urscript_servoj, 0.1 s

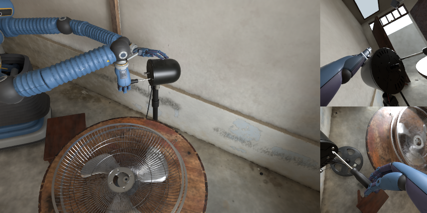R joints 153 55 -112 63 106 -104 94, 873 -583 849, -5 62 -78, 3 -78 -63, 21, tips 14 27 144, 24 62 143, 6 62 143, -11 46 135. L joints 127 -15 -93 36 85 -9 33, 1055 -465 816, 32 -69 -65, -65 34 -68, 15, tips 62 -120 84, 30 -147 125, -13 -153 129, -20 -142 126. Torso joints 12. Camera 765 -1476 1616, 23 65 -73, 96 -29 5
servoj([2.6636, 0.9539, -1.9552, 1.1034, 1.8446, -1.8124, 1.6353]) # right
rq_move(210) # right
set_thumb([0.014, 0.027, 0.144]) # right
set_index([0.024, 0.062, 0.143]) # right
set_middle([0.006, 0.062, 0.143]) # right
set_ring([-0.011, 0.046, 0.135]) # right
servoj([2.2154, -0.2650, -1.6185, 0.6277, 1.4805, -0.1603, 0.5689]) # left
rq_move(223) # left
set_thumb([0.062, -0.120, 0.084]) # left
set_index([0.030, -0.147, 0.125]) # left
set_middle([-0.013, -0.153, 0.129]) # left
set_ring([-0.020, -0.142, 0.126]) # left
set_torso([0.012])

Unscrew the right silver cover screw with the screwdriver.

servoj([2.5228, 1.0027, -1.8247, 0.9473, 2.2188, -1.8182, 1.5853]) # right
rq_move(242) # right
set_thumb([0.018, 0.054, 0.141]) # right
set_index([0.021, 0.042, 0.135]) # right
set_middle([0.005, 0.051, 0.138]) # right
servoj([2.2060, -0.2734, -1.5812, 0.6161, 1.5763, -0.2295, 0.4508]) # left
rq_move(255) # left
set_thumb([0.062, -0.121, 0.084]) # left
set_index([0.030, -0.129, 0.135]) # left
set_middle([-0.020, -0.139, 0.136]) # left
set_ring([-0.016, -0.131, 0.133]) # left
set_torso([0.010])
